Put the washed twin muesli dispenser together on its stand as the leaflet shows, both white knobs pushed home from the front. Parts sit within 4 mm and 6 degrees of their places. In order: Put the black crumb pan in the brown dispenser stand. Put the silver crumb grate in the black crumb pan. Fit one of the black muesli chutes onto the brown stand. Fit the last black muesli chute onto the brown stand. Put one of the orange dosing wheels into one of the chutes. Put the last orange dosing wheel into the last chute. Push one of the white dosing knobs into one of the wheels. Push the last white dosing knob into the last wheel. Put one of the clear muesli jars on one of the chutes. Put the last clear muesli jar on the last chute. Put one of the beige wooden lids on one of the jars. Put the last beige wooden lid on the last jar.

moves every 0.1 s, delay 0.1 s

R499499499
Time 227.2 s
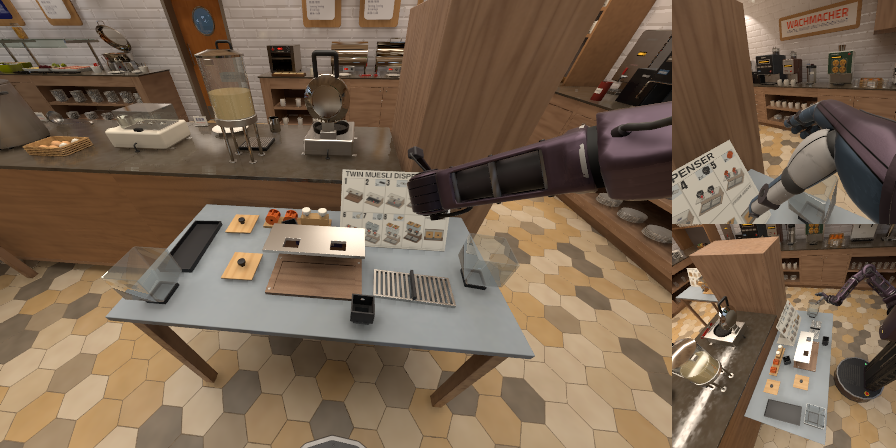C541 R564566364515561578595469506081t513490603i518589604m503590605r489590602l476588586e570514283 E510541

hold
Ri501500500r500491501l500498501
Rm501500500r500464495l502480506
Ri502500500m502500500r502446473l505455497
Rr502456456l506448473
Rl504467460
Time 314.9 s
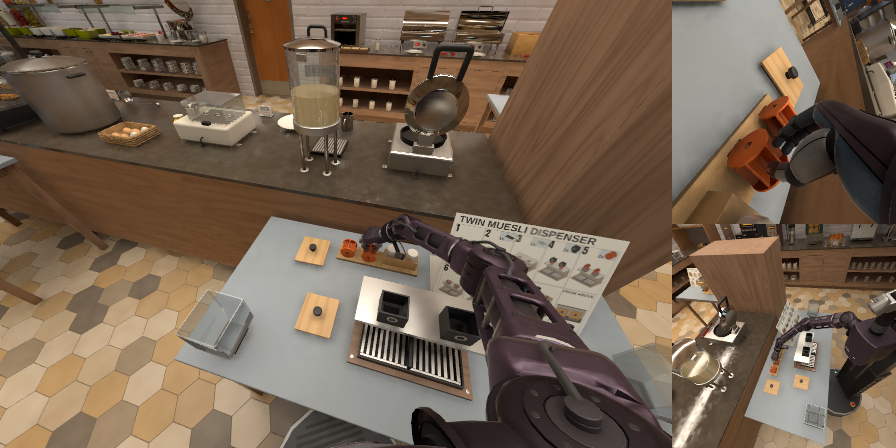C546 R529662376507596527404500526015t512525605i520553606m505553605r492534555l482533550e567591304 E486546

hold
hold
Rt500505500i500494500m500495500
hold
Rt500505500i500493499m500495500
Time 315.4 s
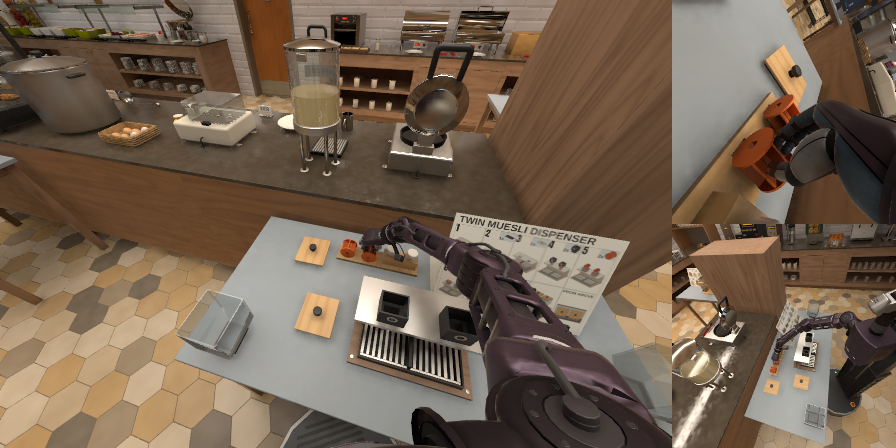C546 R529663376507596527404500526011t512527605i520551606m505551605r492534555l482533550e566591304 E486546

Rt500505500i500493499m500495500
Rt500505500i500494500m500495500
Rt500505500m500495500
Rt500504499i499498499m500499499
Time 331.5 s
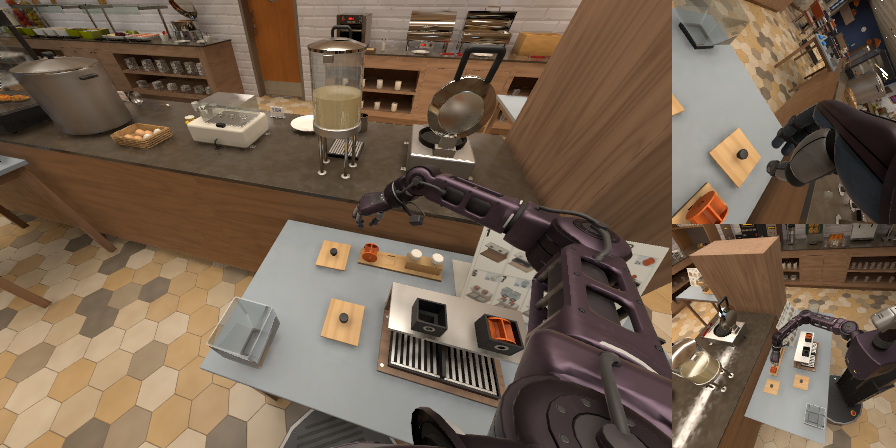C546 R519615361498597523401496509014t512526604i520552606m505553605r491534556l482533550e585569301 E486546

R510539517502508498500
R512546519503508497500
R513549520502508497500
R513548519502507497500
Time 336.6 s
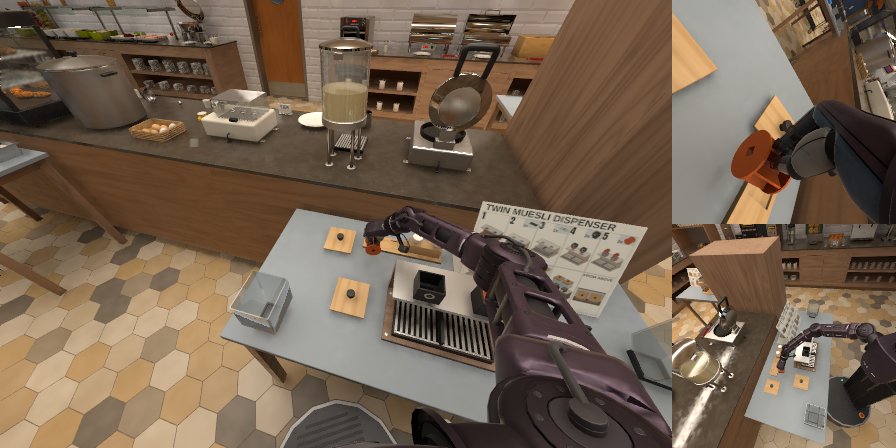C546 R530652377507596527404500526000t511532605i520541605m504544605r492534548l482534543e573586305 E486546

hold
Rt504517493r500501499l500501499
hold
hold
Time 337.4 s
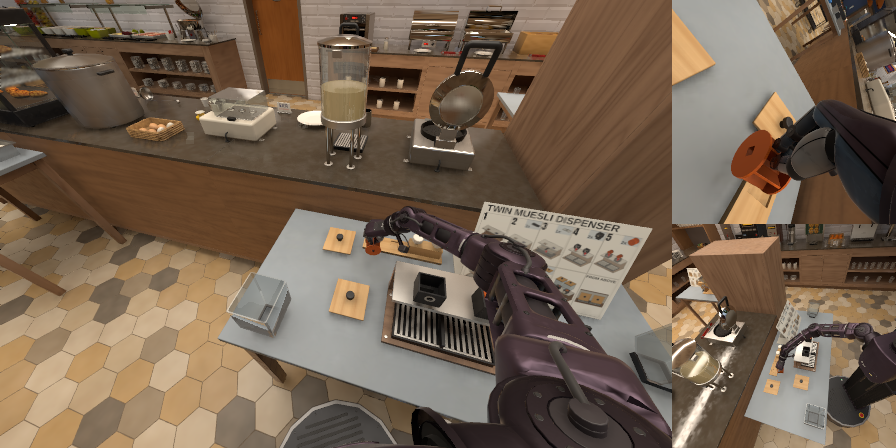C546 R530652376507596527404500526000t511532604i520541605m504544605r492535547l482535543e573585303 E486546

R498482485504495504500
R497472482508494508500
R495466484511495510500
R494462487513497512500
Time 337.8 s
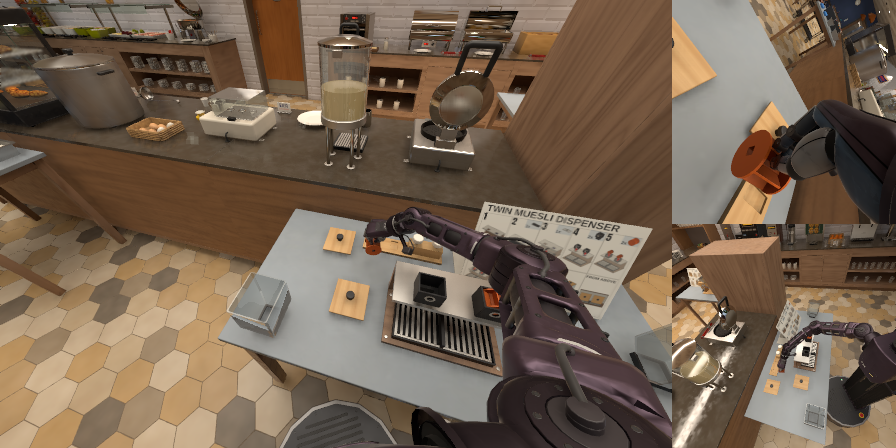C546 R528645372499594534403491521000t511532604i520541605m504544605r492535547l482535543e582583298 E486546

R493459490514499514500
R494458491514500515500
R496457492514501515500
R499456493514503515500
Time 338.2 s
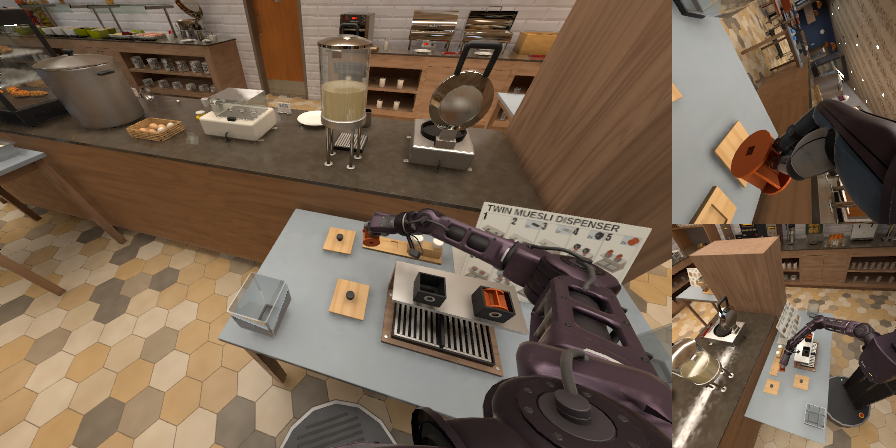C546 R526629369482585550406471516000t511532604i520541605m504544605r492535547l482535543e591580290 E486546

R503455495514506514500
R508456496513509513500
R513456496513512512500
R520460496511514510500
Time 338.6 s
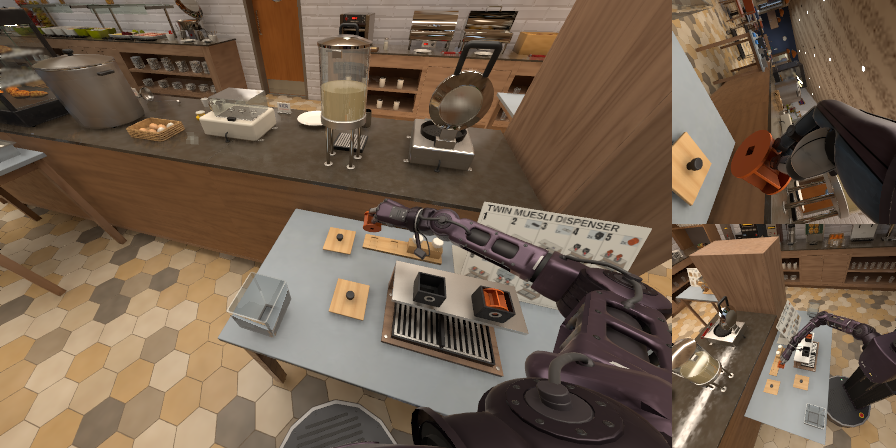C546 R528612367474570566414452517000t511532604i520541605m504544605r492535547l482535543e598577282 E486546

R525465495508516507500
R531472494504518503500
R534481491499520500500
R536491487494519497500
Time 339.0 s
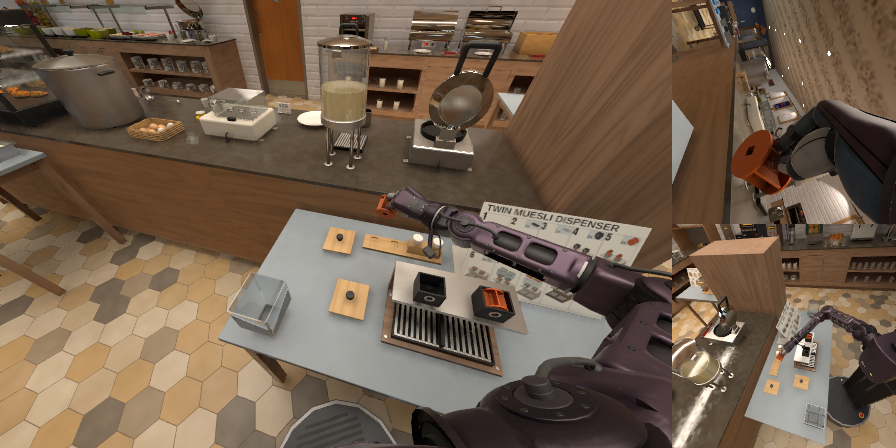C546 R539599366485562577423443530000t511532604i520541605m504544605r492535547l482535543e605565275 E486546

R534501481489516494500
R529509475486511492500
R524513470483507491500
R517515466482502491500
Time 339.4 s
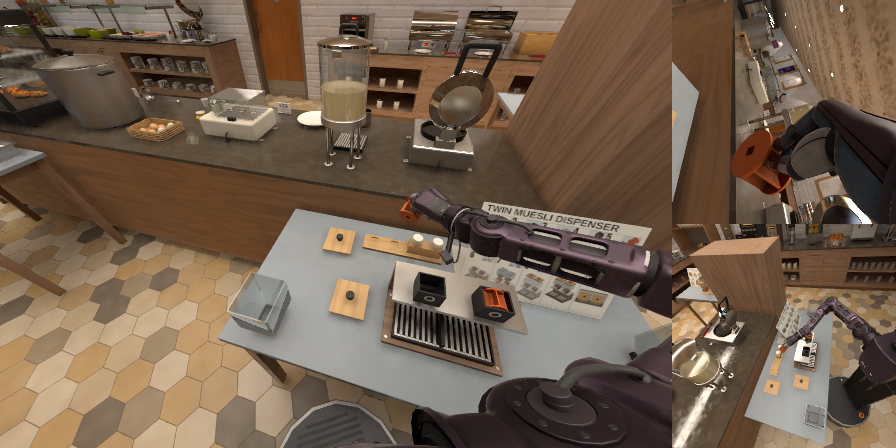C546 R552600358504573569427455552000t511532604i520541605m504544605r492535547l482535543e608553268 E486546

R512515464481498491500
R507514462482494493500
R503512461483492494500
R500509463485490496500
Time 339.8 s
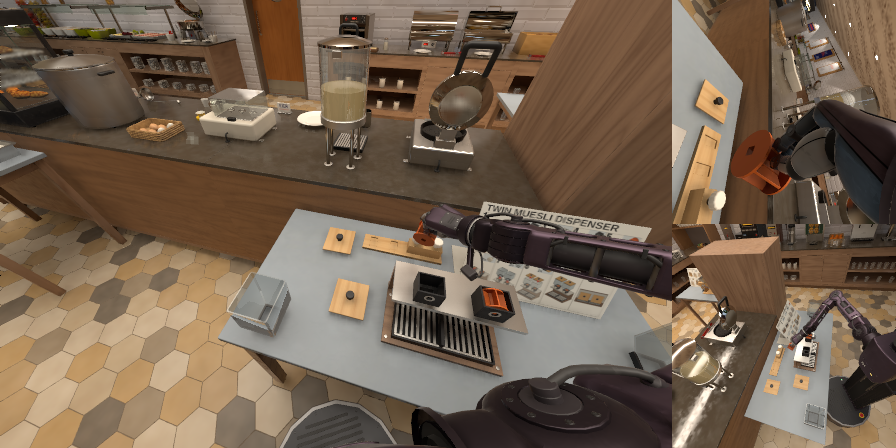C546 R557607343511586550422477558000t511532604i520541605m504544605r492535547l482535543e609542263 E486546

R497506467487490497500
R496503472490491499500i497494497m500491495r499501499
R496501474491491500500
R497500474492492500500
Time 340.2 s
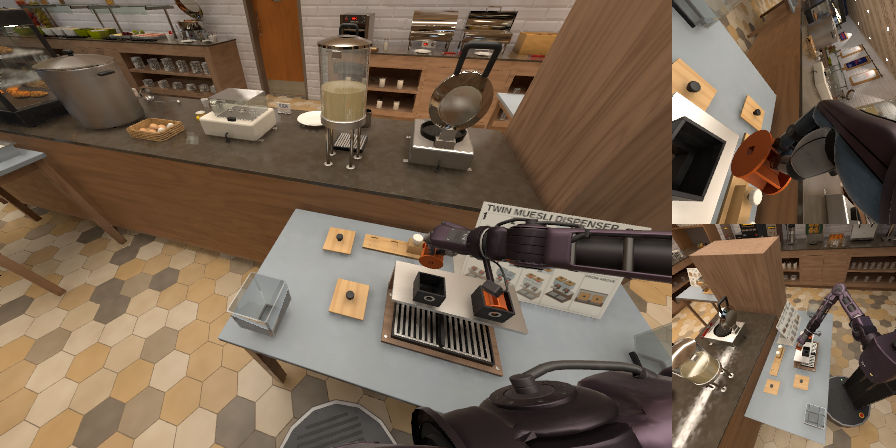C546 R557609331509592537414488550000t511532604i520541605m504544605r492536547l482535542e606529263 E486546

R497501474493492500500
R498504478494495501500t504518493i499495498m500492496
R500506484495498502500
R500505492
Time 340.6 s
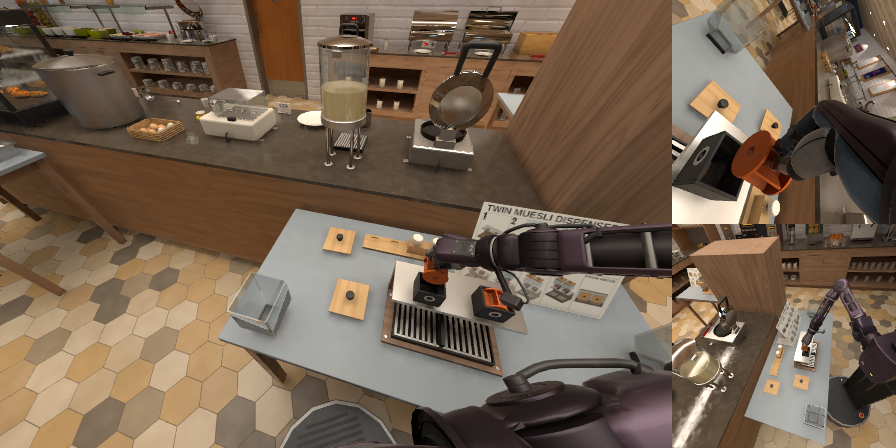C546 R556610321505595530410491543000t511532604i519541605m504544605r491536547l482535542e603522263 E486546

hold
hold
hold
hold
hold
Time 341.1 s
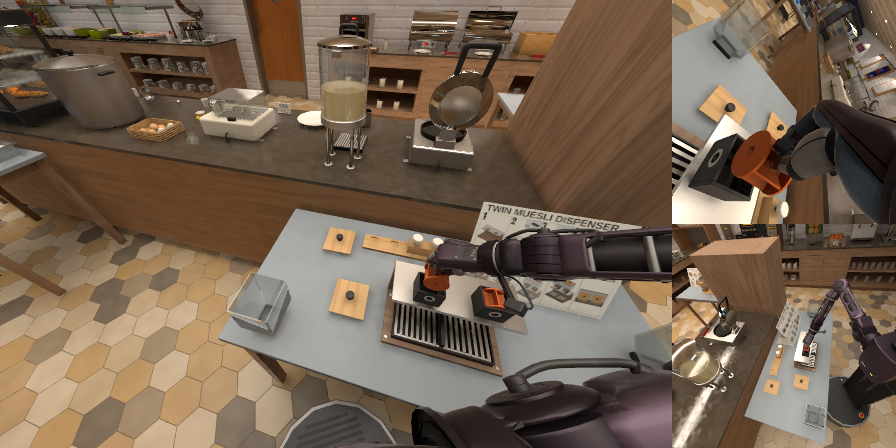C546 R556611320504596528411491544000t511532604i519541605m504544605r491536547l482535542e603522263 E486546

R499500500
R499501500
hold
R499500500
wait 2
R499502500499498501500
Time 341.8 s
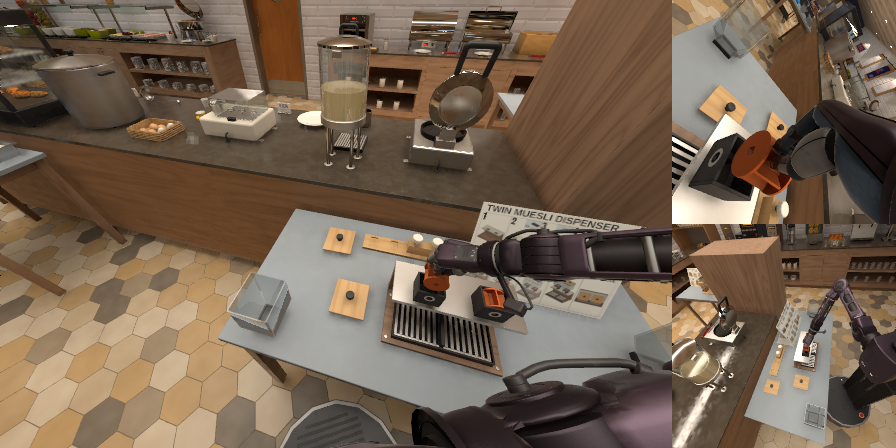C546 R556611320504596528411491544000t511532604i519541605m504544605r491536547l482535542e603522263 E486546

R499504500499495502500
R499506500
R500506500
R499505500
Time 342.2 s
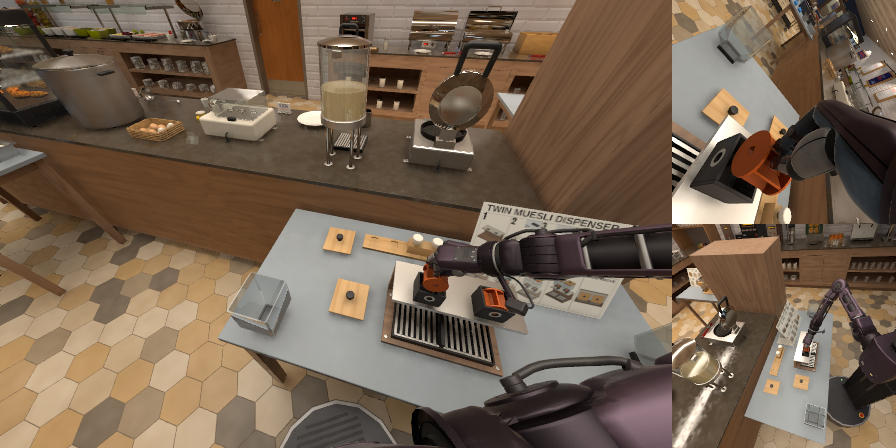C546 R556613320501596527409490540000t511532604i519541605m504544605r491536547l482535542e602523265 E486546

R499504499
R499505500
R499505500
R499503500
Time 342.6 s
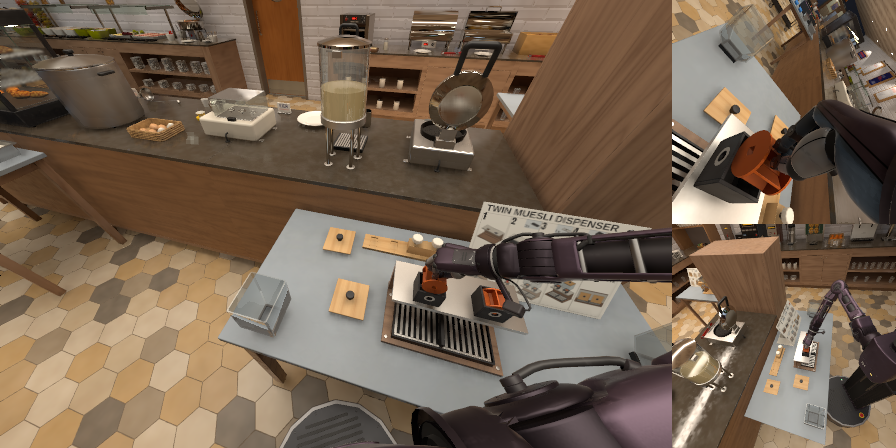C546 R556615320501596527409490540000t511532604i519541605m504544605r491536547l482535542e603525266 E486546

hold
hold
R499505500
R499511500
R499516500
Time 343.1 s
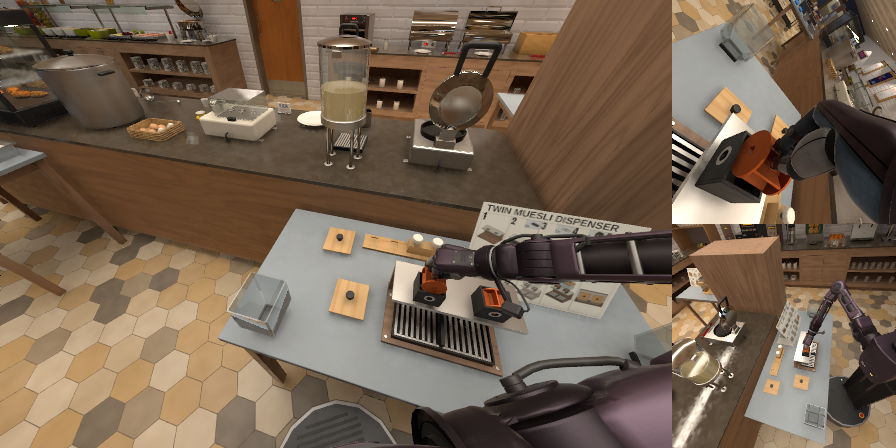C546 R556617320501596527409490540000t511532604i519542605m504544605r491536547l482535542e604527266 E486546

R499516500
R499515499
R499513499
R499510499
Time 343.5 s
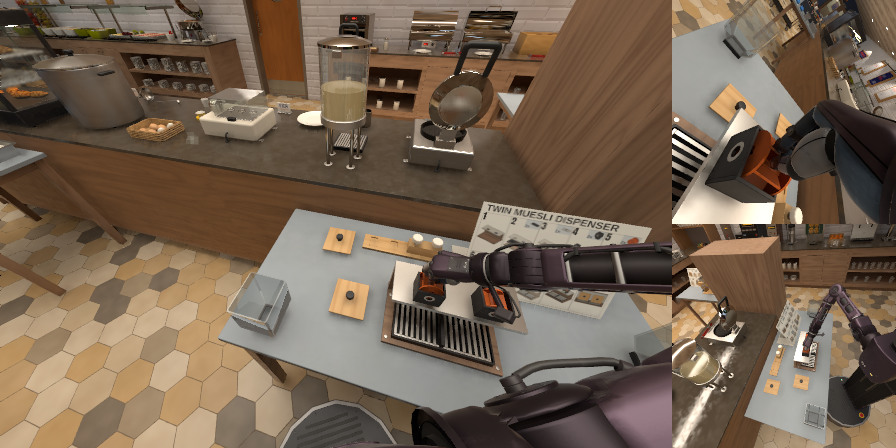C546 R556623320501596527409490540000t511532604i519542605m504544605r491536547l482535542e606534267 E486546

R499507500
R499505500
Rt503518492i500495498
hold
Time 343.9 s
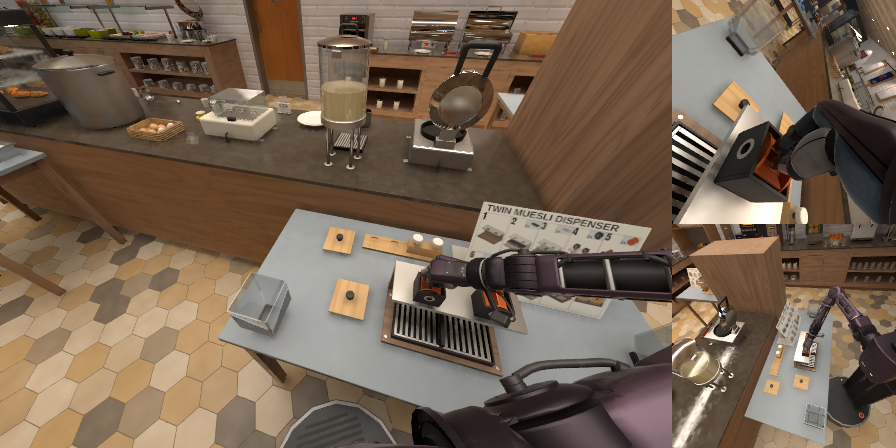C546 R556626320501596527409490540000t511532604i519542605m504544605r491536547l482535542e607537267 E486546

hold
R498500500t501509497i499498499m500495498
Rt500500501i499501500m500499500
Rt500498500i499503501m500502500
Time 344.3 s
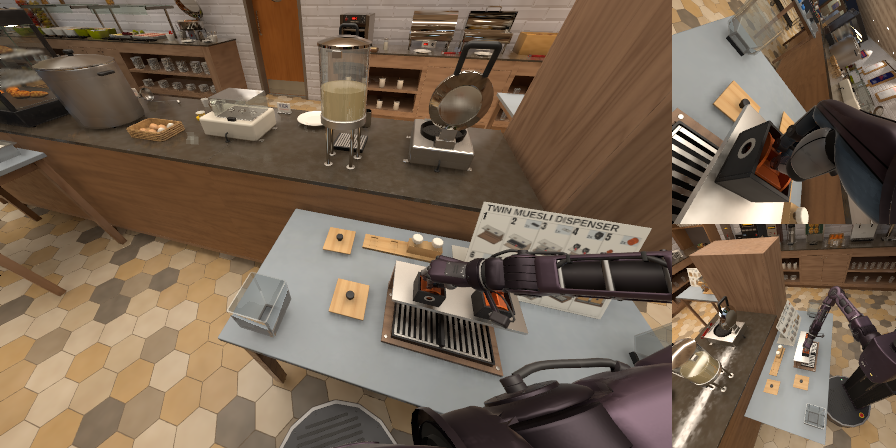C546 R556626320501596527409490540000t511532604i520541605m504544605r491536547l482535542e607537267 E486546

Rt500497500i499505501m500505500
Rt501494499i500513501m500509500r500500501l500500501
Rt502494500i500513500m500507500r500498505l500498504
Rt502498500i501510500m501504500r500499504l500499503
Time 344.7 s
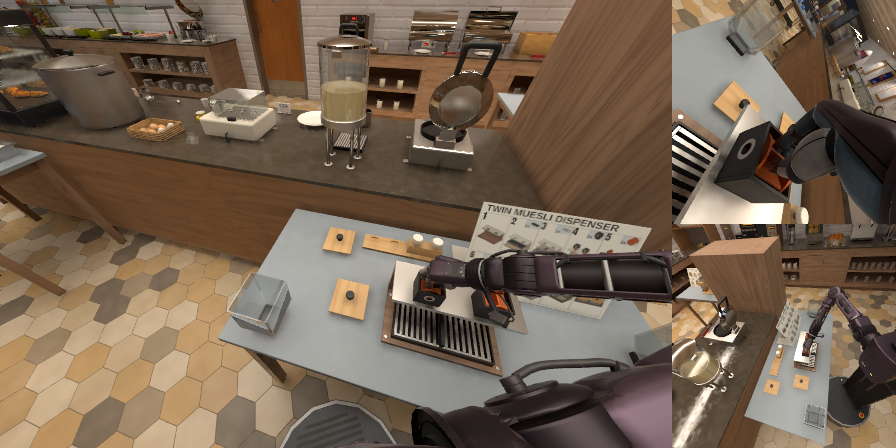C546 R556626320501596527409490540010t511527604i519548607m504550605r491536547l482535543e607537267 E486546

Rt501501500i501502499r500498504l501499505
R499497500r500499504
R499493500l501499503
R499486500r500501503
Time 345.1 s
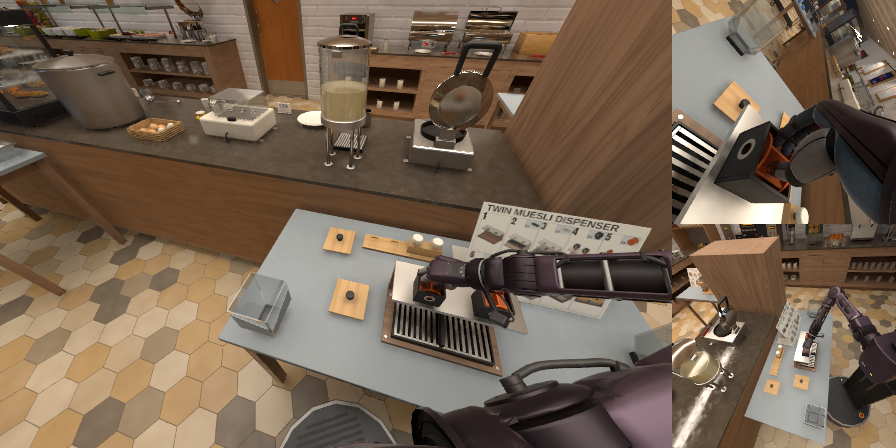C546 R556625320501596527409490540014t513526604i520553605m505553605r491533553l482533548e606536267 E486546

R499479499r500500502l500500501
R499480499r500500501l500500501
hold
R499497500
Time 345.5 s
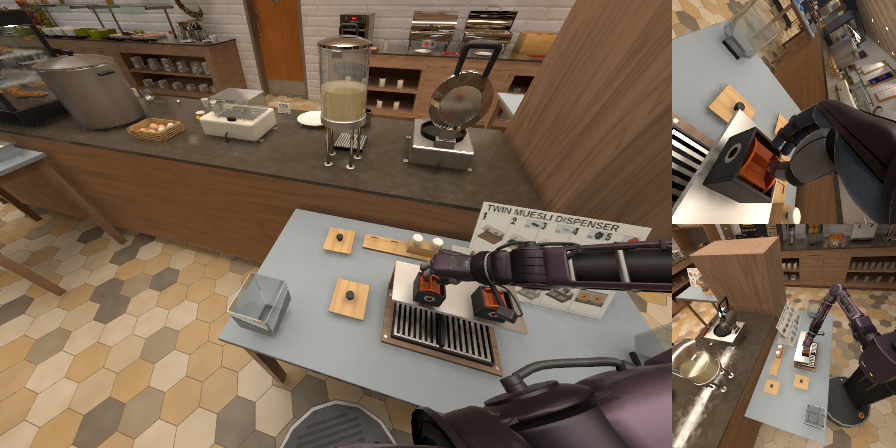C546 R556619320502596527409490540014t513526604i520552605m505553605r491534555l482533550e605529266 E486546

hold
hold
R502496505500502499500t500494500i500506500m500506500
R505493511500506499500t500483500i500517500m500517500
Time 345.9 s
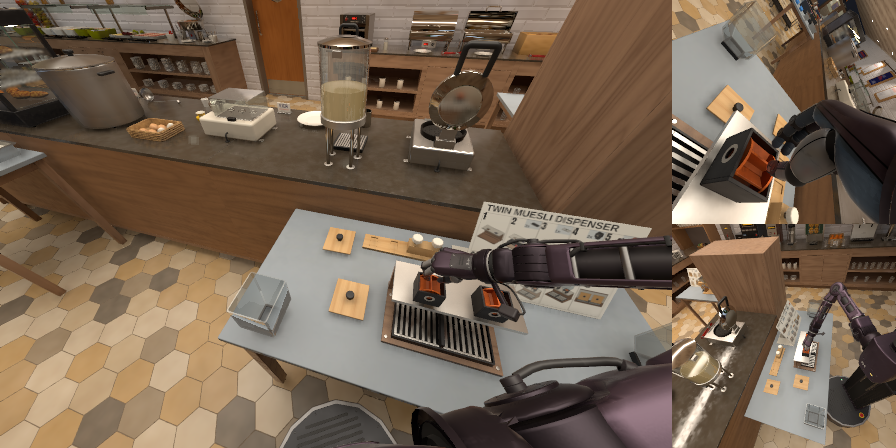C546 R556618320501596527409490540014t513526604i520553605m505553605r491534555l482533550e604528266 E486546

R508494518500511499500
R510498521500514499500t500488500
R511502523500516499500
R512505524500518499500
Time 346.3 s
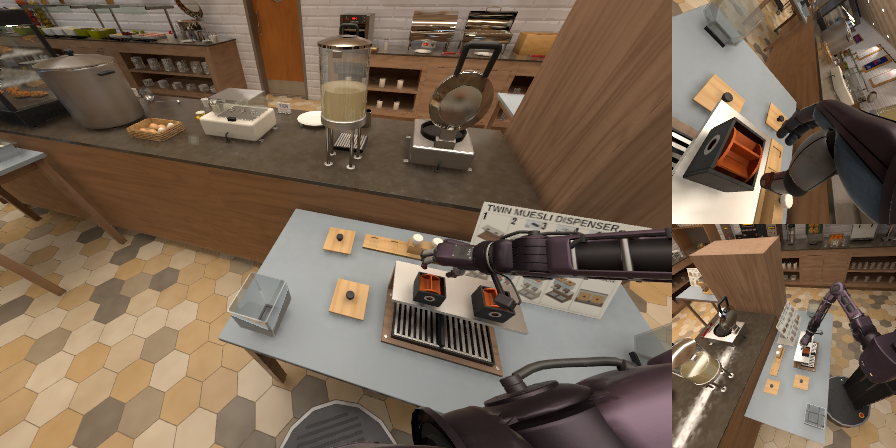C546 R560617327507596526416491553046t512510605i520569605m505569605r491534555l482533550e605530266 E486546

R512508525500519499500
R512510526500519498500
R512511527500520498500
R512512528500521498500
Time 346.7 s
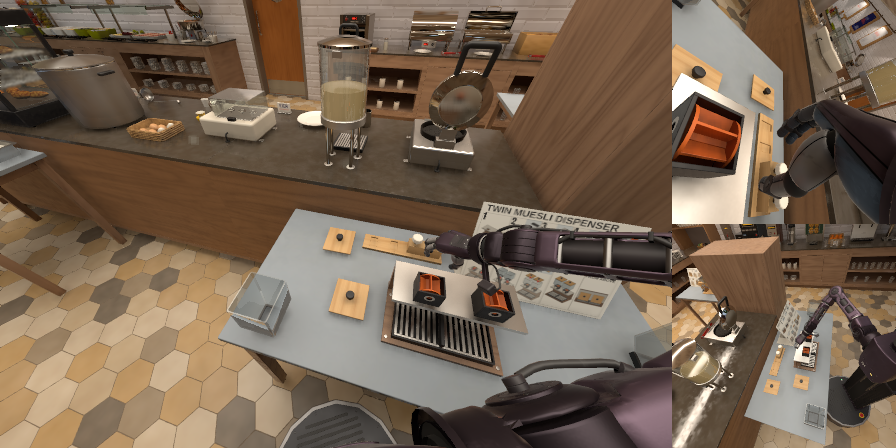C546 R566620337514596523431493572048t512509605i520569605m505570605r491534555l482533550e607542267 E486546

R513514528500521498500
R514515529500521498500
R514515530500521498500
R514515530500521498500
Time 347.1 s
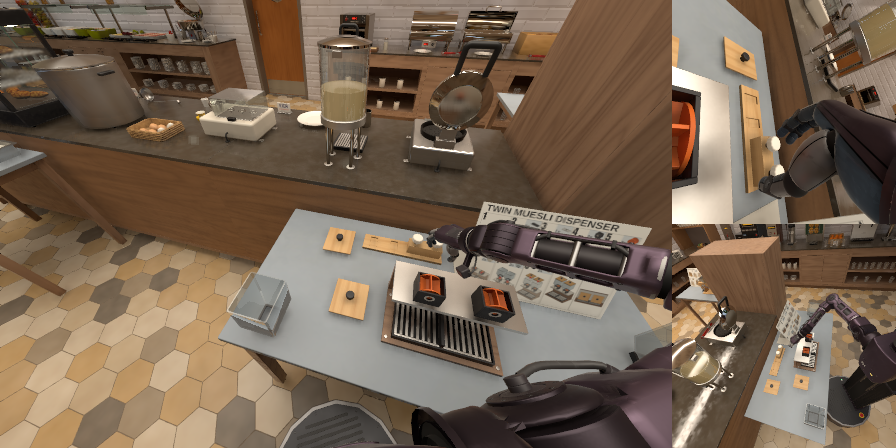C546 R572626347522596517454495589048t512509605i520569605m505570605r491534555l482533550e607559270 E486546

R514515530500521498500
R514515530500521498500
R514516530499521498500
R515517530499521498500
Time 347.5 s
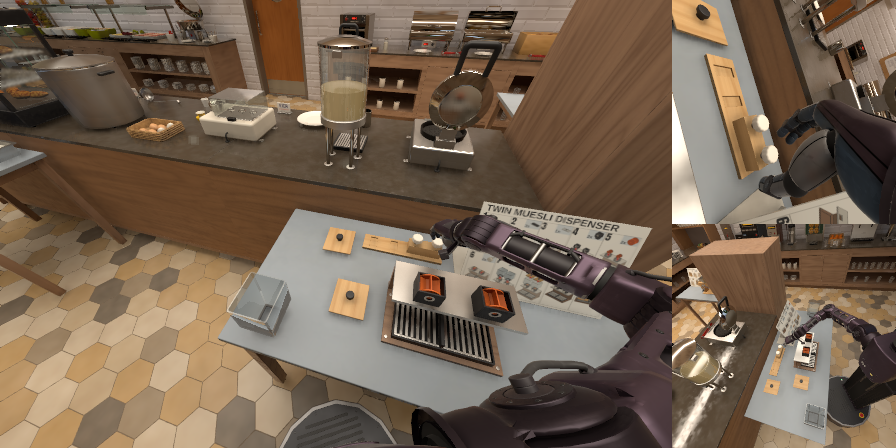C546 R578632359527596509480497598048t512509605i520569605m505570605r491534555l482533550e601577275 E486546

R515517530499520498500
R515516530500520498500
R514516529500519498500
R513515527500518499500
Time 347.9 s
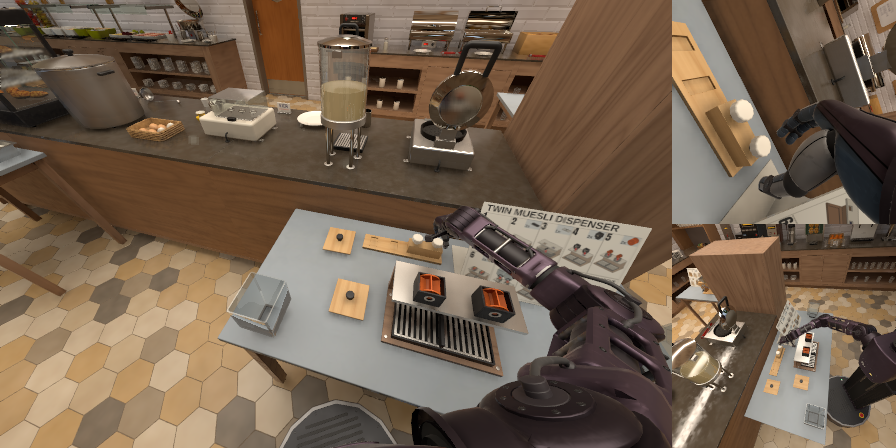C546 R584639370529596499507499600048t512509605i520569605m505570605r491534555l482533550e590589285 E486546

R511514524500515499500
R510514519500512499500
R507514513500507498500
R504512508
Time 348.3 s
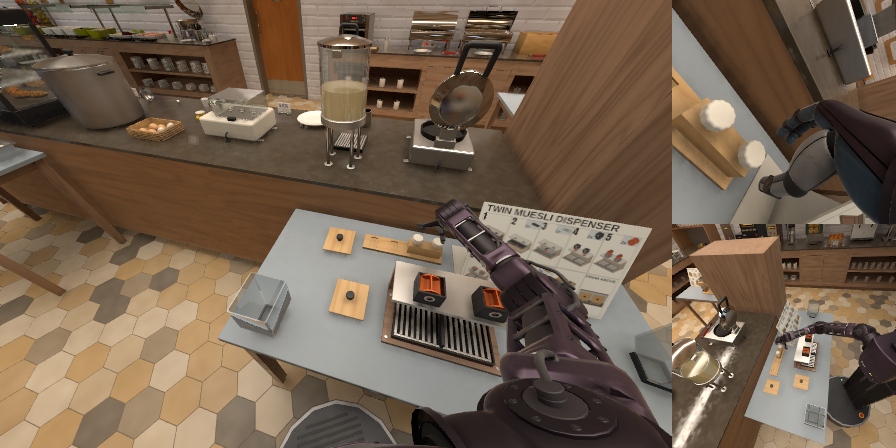C546 R588645378528596492526500596048t512509605i520569605m505570605r491534555l482533550e580592293 E486546

R502508504
hold
hold
hold
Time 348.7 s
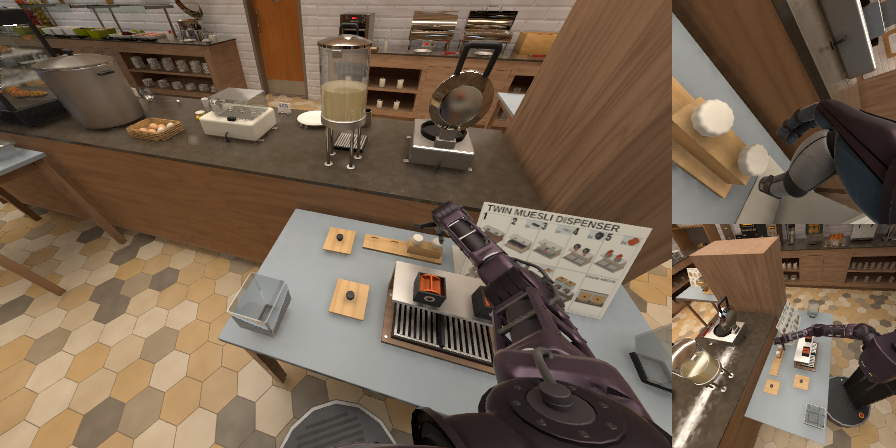C546 R589648380529595492527500596048t512509605i520569605m505570605r491534555l482533550e578593295 E486546

hold
hold
hold
R499498498
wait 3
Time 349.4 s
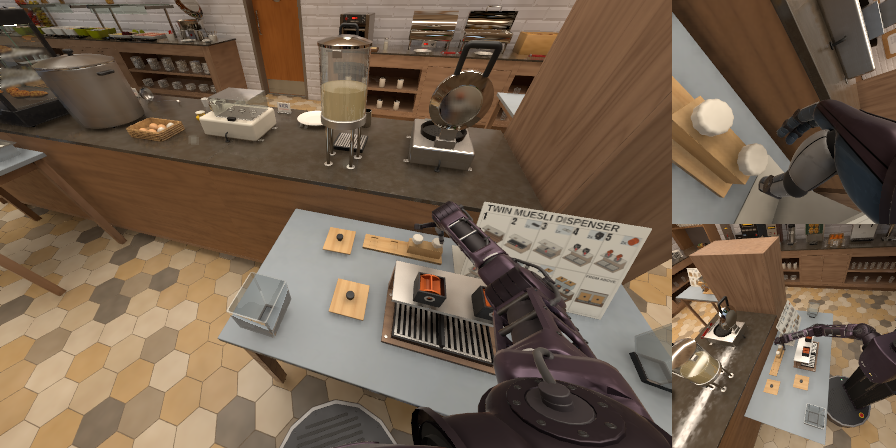C546 R589647380530595492527500596048t512509605i520569605m505570605r491534555l482533550e578593294 E486546

R499507499
R499515499
R499520499500499501500
R499519499
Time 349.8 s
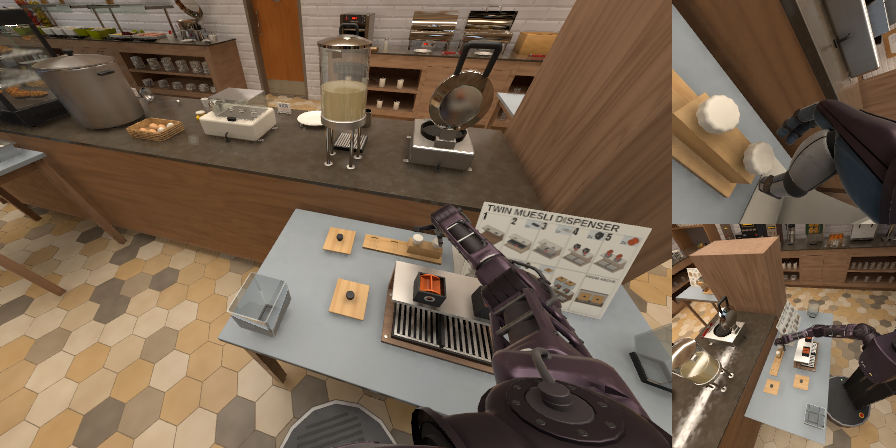C546 R589652380529595492527500596048t512509605i520569605m505570605r491534555l482533550e576594295 E486546

R499515499
R499510499
R499505499
hold
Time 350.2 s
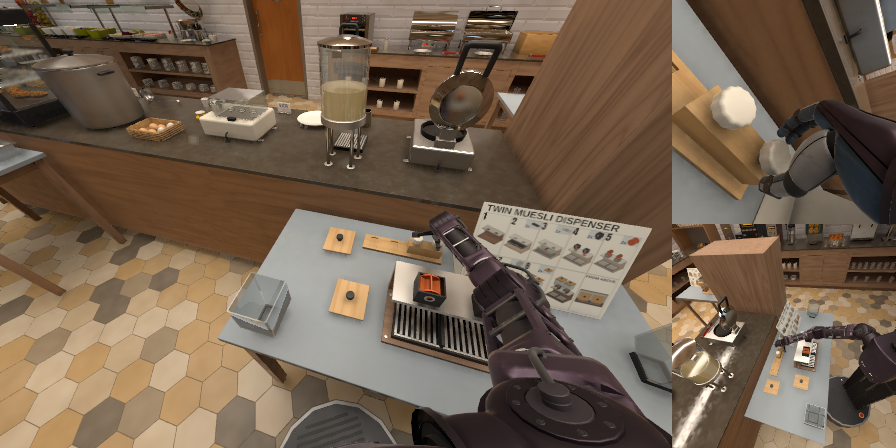C546 R589657380529595492526500596048t512509605i520569605m505570605r491534555l482533550e574596295 E486546

hold
hold
Rt500506500i500495500m500495500
hold
Rt500506500i500495500m500495500
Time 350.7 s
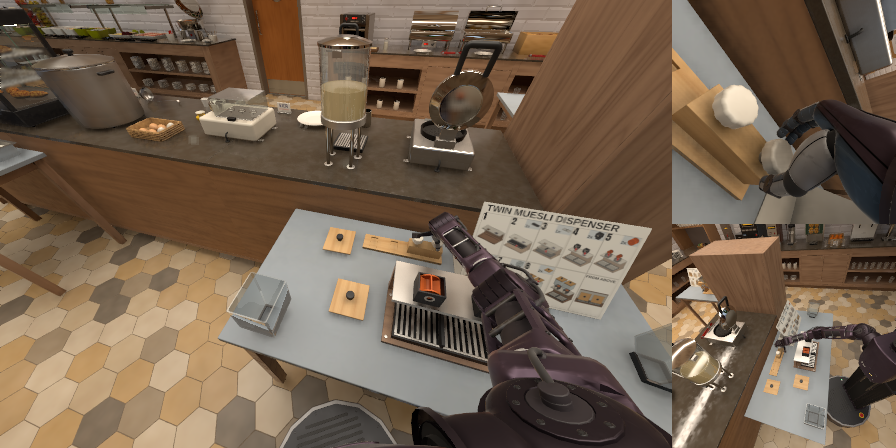C546 R589657380529595492527500596041t512512605i520566605m505566605r491534555l482533550e574596295 E486546

Rt500505500i500495500m500495500
Rt500504500i500495500m500495500
Rt500504500i500495500m500495500
Rt500501500i500499500m500499500
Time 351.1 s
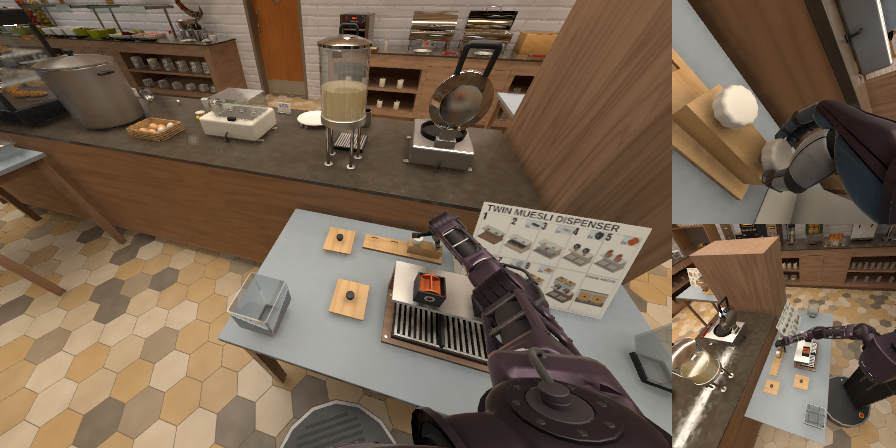C546 R589657380529595492527500596033t512515605i520561606m505561606r491534555l482533550e574596295 E486546

Rt501507499i499497499m500498499
Rt501513497i499495499m500495498r500500498l500500498
Rt501516496i499493498m500493497l501500498
R499498499r500500497
